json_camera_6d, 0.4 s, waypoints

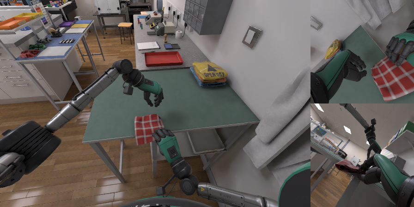R 1 149 568, -42 -22 88, -24 -91 -34, 6, tips 15 36 125, 21 56 126, 4 58 126, -12 56 122, -28 58 110. L -6 3 583, 3 68 73, -99 11 -6, 5, tips 15 -36 124, 21 -56 125, 4 -56 125, -13 -57 121, -28 -59 110. Base. Head -8 45. Camera 1423, 0 -69 -73
{"right": {"position": [0.001, 0.149, 0.568], "rotation": [-0.875, 0.354, -0.330, -0.240, -0.909, -0.340], "gripper": 0.006, "thumb": [0.015, 0.036, 0.125], "index": [0.021, 0.056, 0.126], "middle": [0.004, 0.058, 0.126], "ring": [-0.012, 0.056, 0.122], "little": [-0.028, 0.058, 0.110]}, "left": {"position": [-0.006, 0.003, 0.583], "rotation": [0.125, 0.721, -0.681, -0.992, 0.112, -0.063], "gripper": 0.005, "thumb": [0.015, -0.036, 0.124], "index": [0.021, -0.056, 0.125], "middle": [0.004, -0.056, 0.125], "ring": [-0.013, -0.057, 0.121], "little": [-0.028, -0.059, 0.110]}, "base": [0.000, 0.000, 0.000], "head": [-0.140, 0.785]}

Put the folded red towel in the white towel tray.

{"right": {"position": [0.002, 0.151, 0.570], "rotation": [-0.875, 0.353, -0.331, -0.237, -0.909, -0.343], "gripper": 0.000, "thumb": [0.015, 0.042, 0.124], "index": [0.021, 0.047, 0.125], "middle": [0.004, 0.049, 0.125], "ring": [-0.013, 0.048, 0.122], "little": [-0.027, 0.049, 0.110]}, "left": {"position": [-0.006, 0.003, 0.583], "rotation": [0.125, 0.721, -0.681, -0.992, 0.112, -0.063], "gripper": 0.006, "thumb": [0.015, -0.037, 0.124], "index": [0.021, -0.056, 0.125], "middle": [0.004, -0.056, 0.125], "ring": [-0.013, -0.057, 0.121], "little": [-0.028, -0.059, 0.110]}, "base": [0.000, 0.000, 0.000], "head": [-0.140, 0.785]}
